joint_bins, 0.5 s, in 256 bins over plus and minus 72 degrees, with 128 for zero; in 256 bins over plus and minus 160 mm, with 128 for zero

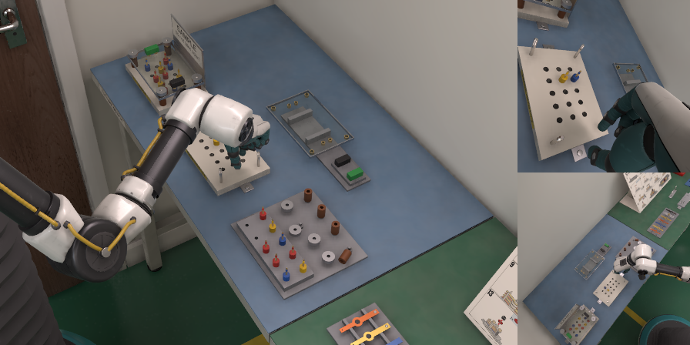R joints 10 30 96 38 -69 -14, 491 -366 87, 0 -1 -100, 96 28 0, 10, tips 15 29 124, 15 65 126, 7 44 74, -10 40 66, -21 39 59. Torso joints 447. Base. Camera -352 -929 1145, 58 36 -74, 52 -85 -1

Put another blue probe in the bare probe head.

99 167 131 155 160 144 26 128 128 128 128 128 128 128 128 128 128 128 128 128 128 128 128 128 128 128
